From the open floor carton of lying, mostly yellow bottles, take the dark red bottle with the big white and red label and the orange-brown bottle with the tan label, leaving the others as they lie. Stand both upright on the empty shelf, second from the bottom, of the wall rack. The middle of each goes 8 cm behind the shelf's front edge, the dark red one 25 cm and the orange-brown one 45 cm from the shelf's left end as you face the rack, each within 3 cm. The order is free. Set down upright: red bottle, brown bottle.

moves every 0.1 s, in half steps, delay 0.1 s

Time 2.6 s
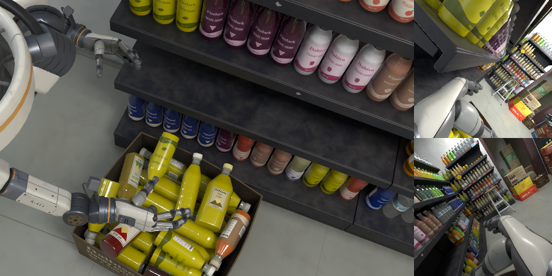C561 R509779360574524563567489426096t515488623i521606624m504606625r487607622l472604602e407731358 L470795464542514410409500458096t515512623i521394624m504394625r487393622l472396602e377748493

hold
R518498502495500503500 L484504490497500503500
R546496506488498508500 L456512478494500507500
R570492509481498512500 L430520481495502513500
R581488511474498517500 L418526501495502515500
R582482510471496520500 L412526528499504516500
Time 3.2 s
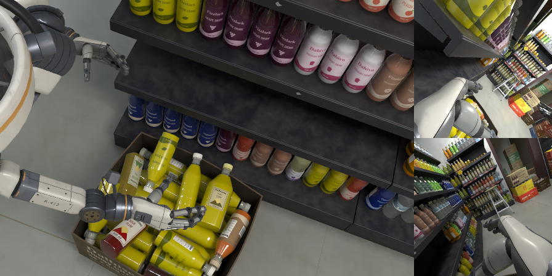C561 R519779362571536561568486428096t515488623i521606624m504606625r487607622l472604602e411733356 L459798460540514410409493458096t515512623i521394624m504394625r487393622l472396602e372746492

R580476507473494523500 L413522553503504513500
R572472507473494523500 L421516573508506510500
R564468506473494523500 L429516581513508507500e482470537
R558466504472494525500 L442514590522508505500e490474537
R554464506472494525500 L455514597528510502500e497476540
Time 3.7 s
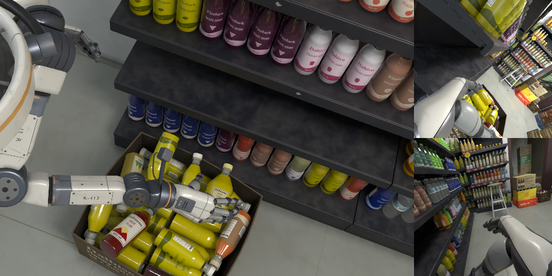C561 R539773363557564551576483437096t515488623i521606624m504606625r487607622l472604602e426733347 L438803478534525409409487462096t515512623i521394624m504394625r487393622l472396602e364737500

R548462504472494525500 L475510597531510499500
R542460505475494523500 L495508591533508497500
R538462504475494523500e582436460 L508506584532508495500
R532466505477494522500e578434470 L513506572528506496500
R525468505480494518500 L514504556523504497500
